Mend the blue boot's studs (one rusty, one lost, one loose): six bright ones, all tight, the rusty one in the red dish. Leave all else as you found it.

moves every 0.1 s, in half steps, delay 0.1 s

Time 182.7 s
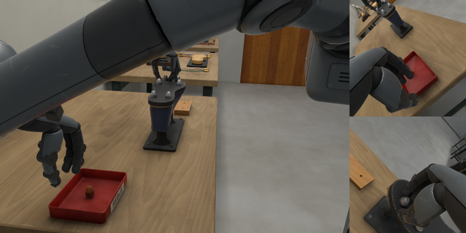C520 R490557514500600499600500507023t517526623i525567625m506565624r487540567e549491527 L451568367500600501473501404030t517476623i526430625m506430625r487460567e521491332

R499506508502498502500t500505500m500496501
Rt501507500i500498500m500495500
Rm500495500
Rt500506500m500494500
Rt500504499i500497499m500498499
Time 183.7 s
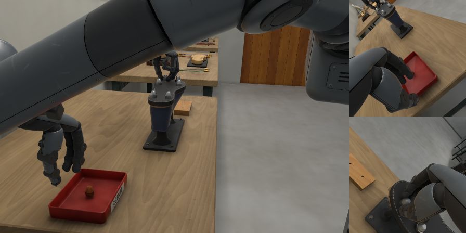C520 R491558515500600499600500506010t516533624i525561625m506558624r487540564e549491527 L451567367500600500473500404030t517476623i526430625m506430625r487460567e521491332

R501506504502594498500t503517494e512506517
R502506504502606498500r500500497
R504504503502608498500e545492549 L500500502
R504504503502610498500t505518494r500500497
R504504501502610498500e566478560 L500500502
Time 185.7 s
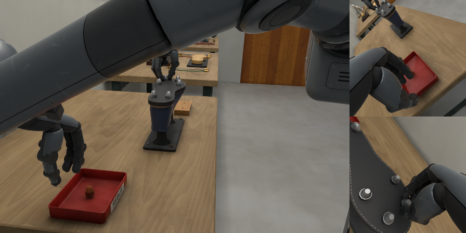C520 R491558515500600501404501471009t515532623i525560624m506557625r486543556e584458541 L451568368500600500473500404030t517476623i526430625m506430625r487460567e521491332

R503504494498526500500e520544532
R501504492498526500500
R501504492498526500500e511534521
R501504492498528500500e506530517
R501504492500552500500
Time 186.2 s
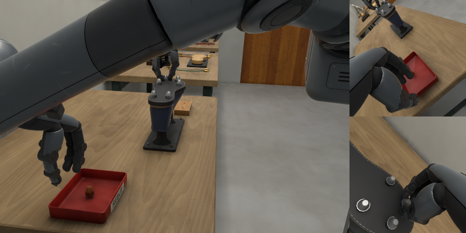C520 R491558515500600500400500495009t516533623i525560625m506557624r486543556e589467548 L451567368500600500473500404030t517476623i526430625m506430625r487460567e521491332

R499504492500584500500
R499504492498602500500e443502479 L498502500
R497504492498606500500e425492463
R495504493500606500500e415492452
R495504493502606498500e412498445
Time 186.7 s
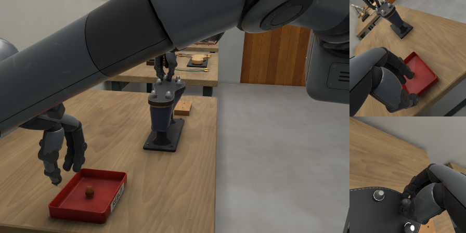C520 R491558515500600499429500570009t516533624i525560625m506557624r486543556e579470546 L451567368500600500473500404030t517476623i526430625m506430625r487460567e521491332

R495504495502608498500e416504442
R494504497500604498500t505516495i499492498m500494497
R495502495500570500500t502507498i500497499m500497499
R496500497500530500500t500499500i500501500m500500499
R496500497t500498500m500500499
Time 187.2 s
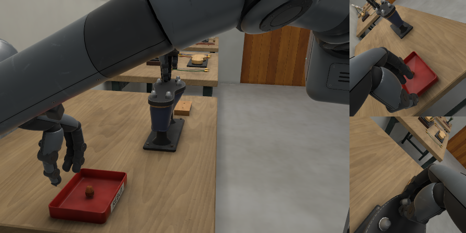C520 R491558515500600500502500600010t517533623i525561625m506558625r486543556e561472533 L451568368500600500473500404030t517476623i526430625m506430625r487460567e521491332

Rt500498500i500501500m500501500
Rt500498500i500502500m500501500 L500500498
Rt500495500i500504500m500504500
R496500499t500495500i501507500m500509499r500499505
Ri501507500m500510499
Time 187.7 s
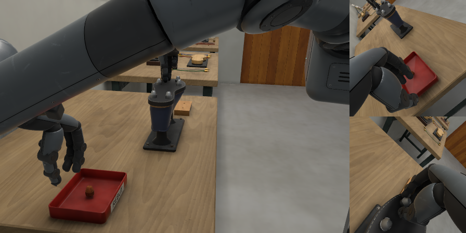C520 R491557514501600499503501600018t516528624i525565625m506562625r486543556e560472533 L451567367500600500473500404030t517476623i526430625m506430625r487460567e521491332

Ri501506500m500508499r500499505
Ri500504500m500502500r500499505
Rm500498501r500499505
R500498500500490500500i500499500r500499504
R500498500500450502500i500497500m500498500r500499503e529486521
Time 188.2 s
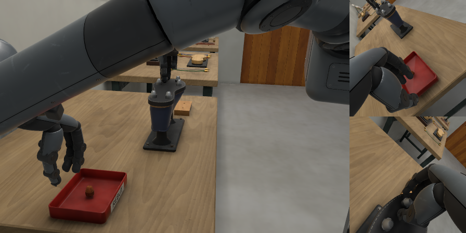C520 R490557514500600499502501600028t516526624i526572625m506569625r487541565e560472533 L451567367500600500473500404030t517476623i526430625m506430625r487460567e521491332

R502498500500412502500i500496500
R506498499500398502500
R506500501500394502500e581498552
R504500501500392502500
R502498500498394502500e582508542
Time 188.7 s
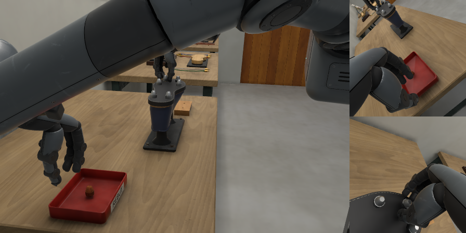C520 R491558514500600500427500568026t516526624i525568625m506568624r487540567e574470543 L451567368500600500473500404030t517476623i526430625m506430625r487460567e521491332

R502500500498394502500
R504500501498398502500e550496516
R502500502498422502500
R498498500498444502500e502474488
R500500500500456500500
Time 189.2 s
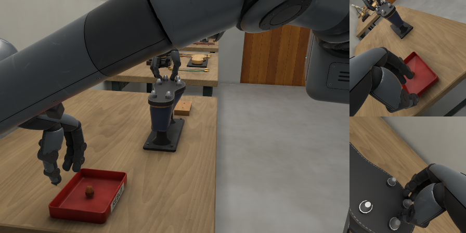C520 R492558514500600500401500489026t516526624i525568625m506568624r487540567e590469550 L451567368500600500473500404030t517476623i526430625m506430625r487460567e521491332

R500498502500458500500e490472483 L500500498
R501498504500458500500e491494495
R501498504500456502500e500526514 L500500502
R502500502500454500500e505550526
R502500502500454500500e503560526
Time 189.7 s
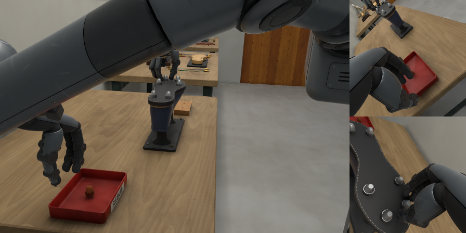C520 R492557514500600500413500450026t516526624i525568625m506568624r487540567e588467548 L451568367500600500473500404030t517476623i526430625m506430625r487460567e521491332

R502500502500454500500
R502500502500442500500
R500500500500422500500
R500500500500408500500
R498500502500400502500e427544479 L500500500
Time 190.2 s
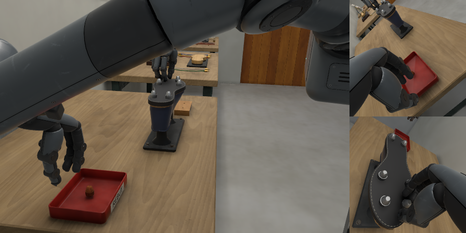C520 R492557515500600500455500411026t516526624i525568625m506568624r487540567e584481552 L451567368500600500473500404030t517476623i526430625m506430625r487460567e521491332

R498502502500394502500
R498502500500394500500e413532453
R498502500502394500500
R496500501502392502500e419514436
R498502500502394500500e429504432
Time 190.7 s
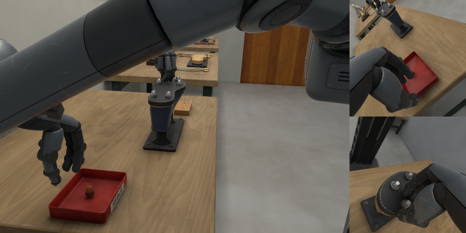C520 R492557515499600499550499414026t516526624i525568625m506568624r487540567e563492542 L451567368500600500473500404030t517476623i526430625m506430625r487460567e521491332

R498500500504394501500
R496502501504394501500e459500449
R496500501504394501500
R498500500504410501500
R498504500504450501500
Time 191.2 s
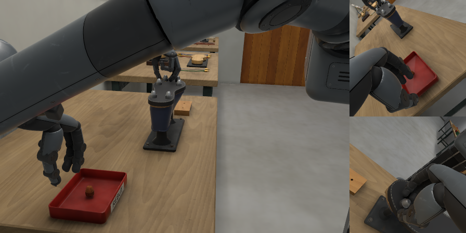C520 R491557515500600498600500494025t516526624i525568625m506567624r487540567e550493528 L451568367500600500473500404030t517476623i526430625m506430625r487460567e521491332

R499506506t500504500i500496500m500498501
R501506510t500505500i500495500m500497501
R501506510m500497501
Rt501506500i499495500m500495500
Rt502507500i499495500m500495500
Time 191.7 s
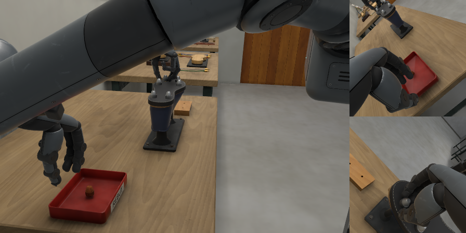C520 R491557515500600499600500508020t515527624i525564625m506562625r487540567e549493527 L451567368500600500473500404030t517476623i526430625m506430625r487460567e521491332

Ri500499500m500495500
Rt501507500m500495500
Rt501505499i500497499m500499499
R498508502t502511497i499492498m500496498r500500498
R498508502502500500500t502516494i499489497m500493496r500500497 L500500500
R498506502502516500500t502518494i499489497m500492496
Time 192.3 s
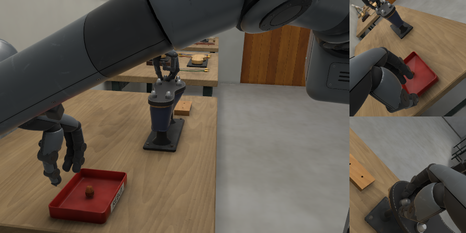C520 R491557515500600499600500508011t516532624i525562625m506559625r487540566e550493528 L451567368500600500473500404030t517476623i526430625m506430625r487460567e521491332

R501506504502558500500t502518494i499488497m500491496r500500497e503502506
R501506504502592500500t503518494r500500497
R500506502502606498500t504518494i499490497e524498529
R502506502502608498500r500500497
R502504502502608500500
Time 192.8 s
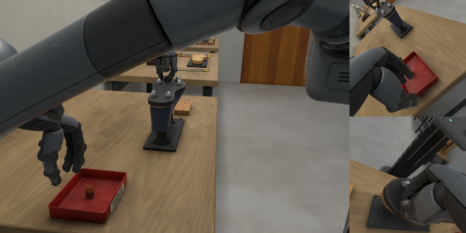C520 R491558515500600500583500444009t514533624i525560625m506557624r487540562e552493531 L451568367500600500473500404030t517476623i526430625m506430625r487460567e521491332

R502504504500610498500e571484564 L498500502
R504504503500610498500t505519494m500493497r500501497
R504504501500608498500e583468554
R504504499500608498500
R504504499500608498500
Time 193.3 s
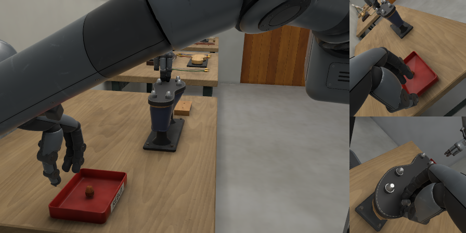C520 R491558515500600500497500400009t514533624i525560625m506557624r487541558e570488547 L451568368500600500473500404030t517476623i526430625m506430625r487460567e521491332

R504504499500604498500t506519494r500501499e575450521
R504504498500594500500
R504504498500576500500
R504504498500558500500
R503504496500548500500e508452483
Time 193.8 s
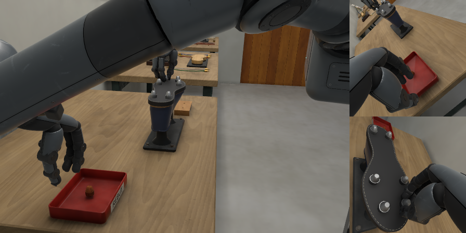C520 R491558515500600501424500435010t515533624i525560625m506557624r487542557e587476551 L451568368500600500473500404030t517476623i526430625m506430625r487460567e521491332

R504506498500546500500
R503504496498546498500e505476491
R503506496498548498500e515512510
R503504496500548500500e517536520
R503504496500550500500e515544522
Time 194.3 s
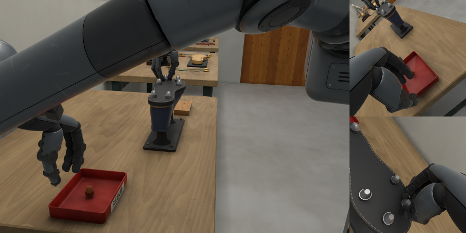C520 R491558515501600500403501474010t515533624i525560625m506558625r487542557e590469549 L451568368500600500473500404030t517476623i526430625m506430625r487460567e521491332

R501504494500556500500e502546518 L502500498
R501504494500576500500
R499504494498596500500 L500500498
R497504494498604500500
R497504492500606500500e417500466
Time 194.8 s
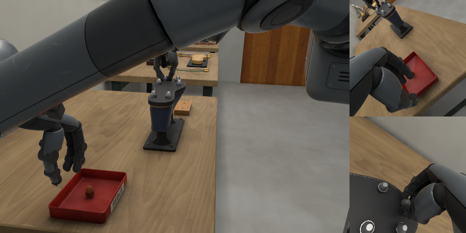C520 R491558515500600499410500543010t515533624i525560625m506557624r487542557e587478552 L451567368500600500473500404030t517476623i526430625m506430625r487460567e521491332

R497504494500606498500e410498455
R495504495500606498500
R495506495502608498500e415508446
R495504495502598498500t504513496i499493497m500494497r500501500e426502445
R495502495500558500500t501504499i500498499m500498499r500501500
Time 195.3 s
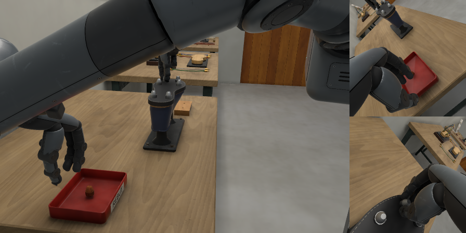C520 R491558515500600500486500599010t515533624i525560625m506558625r487542557e566479541 L451567368500600500473500404030t517476623i526430625m506430625r487460567e521491332

R496500497500520500500t500499500i500501500m500500499r500499500
Rt500498500i500501500m500500499r500499500
Rt500497500i500501500m500501500
Rt500497500i500502500m500502500
R498500498t501494500i501506500m500506500r500500502
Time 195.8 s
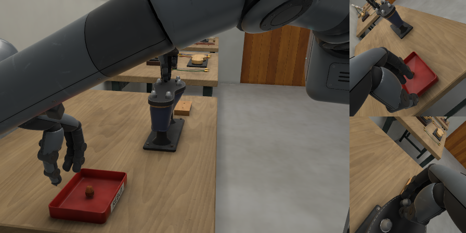C520 R491558515501600500503500600015t515530624i525562625m506561625r487542557e561480537 L451567368500600500473500404030t517476623i526430625m506430625r487460567e521491332

Ri501507500m500508499r500499505
Ri501507500m500508499r500498506
Rt501499500i500502500m500504500r500498506 L500500502
Rm500500501r500500505
R500500500500498500500i500498500r500500504
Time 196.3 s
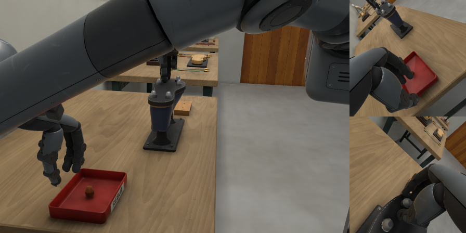C520 R490558514500600500503500600028t516525624i526570625m506570624r487540563e561479537 L451568368500600500473500404030t517476623i526430625m506430625r487460567e521491332

R500498500500468502500m500498500
R502498500500426502500e549484534
R504498499500402502500
R504498499500394502500e579494548
R504498501498394502500
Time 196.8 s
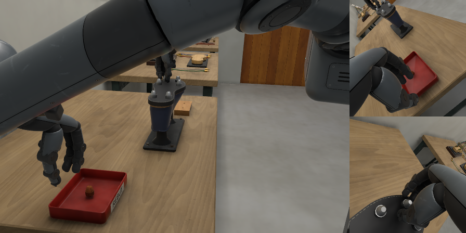C520 R491557514500600500449500586026t516525624i525568625m506568625r487540566e569477543 L451568368500600500473500404030t517476623i526430625m506430625r487460567e521491332

R504500501498394502500e588500539
R504500501500394502500
R502498500500392502500
R502500502498408502500e539486507
R500500502498428502500 L500500498
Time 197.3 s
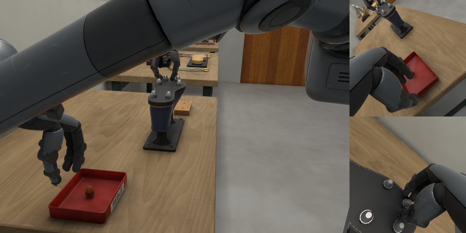C520 R492558514500600501400500504026t516525624i525568625m506568625r487540566e590477553 L451567368500600500473500404030t517476623i526430625m506430625r487460567e521491332

R498498500498442500500
R498498502500446500500
R501498504500446502500
R502500504500446500500e493524507
R502500502500446500500e490548513 L500498502
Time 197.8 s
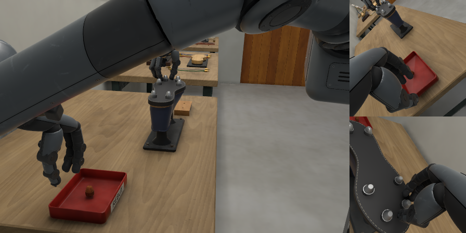C520 R492557515500600500413500451026t516525624i525568625m506568625r487540566e591473551 L451568367500600500473500404030t517476623i526430625m506430625r487460567e521491332

R502500502500442500500e488558514
R500500502500424500500
R500500502500408500500
R498500500500398502500
R498500500500394500500
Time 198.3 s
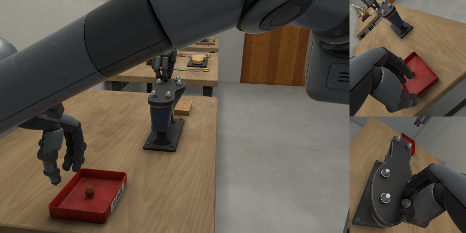C520 R492557515500600500465500406026t516525624i525568625m506568625r487540566e584487553 L451567368500600500473500404030t517476623i526430625m506430625r487460567e521491332

R498502502500394500500e408532455
R498502502500394500500
R498500500502394500500e415512436
R498502500504392501500e423502433
R498500500504392501500
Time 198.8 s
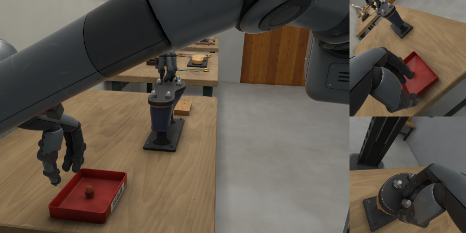C520 R491558515499600498560499420026t516525624i525568625m506568625r487540566e561495541 L451567368500600500473500404030t517476623i526430625m506430625r487460567e521491332

R498500500504394501500e449498446
R496500501504394501500e464480452
R498500500504398501500
R498502500504432501500e490488485
R499506504t500503500i500497500m500499500
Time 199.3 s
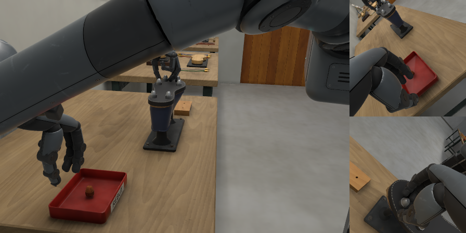C520 R491557514500600498600500503025t516525624i525568625m506566624r487540566e550494528 L451568367500600500473500404030t517476623i526430625m506430625r487460567e521491332

Rt500505500i499494500m500496501
R501506510t500505500
Rt501506500i499494500m500496501
Rt501506500i500500499m500494500
Rt501506500m500494500
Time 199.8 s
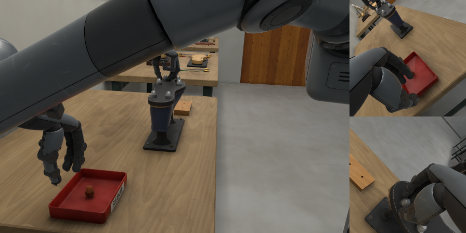C520 R491557515500600499600500507015t516530624i525562625m506561625r487540566e549493527 L451567368500600500473500404030t517476623i526430625m506430625r487460567e521491332

Rt500501500m500494500
R498508502t501506498i500494499m500497498 L500500500
R498508502502500500500t501513496i499492499m500494496r500500498
Rt502519494i499490498m500492495r500500497
R498506502502504500500
